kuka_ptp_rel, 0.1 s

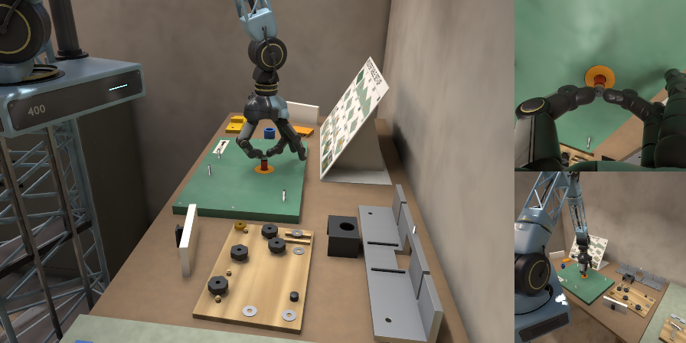R joints -49 42 -1 120 1 19 -5, 423 402 65, -1 -2 -100, 61 79 -2, 10, tips 0 -19 158, 30 103 173, 0 14 160, -30 101 173. Torso joints 586. Base. Camera 943 -490 518, -47 77 -44, 86 52 -1

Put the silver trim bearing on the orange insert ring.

PTP_REL {A1 0.06, A2 0.15, A3 0.02, A4 -0.01, A5 -0.01, A6 -0.15, A7 -0.03}
GRIP(0.0)
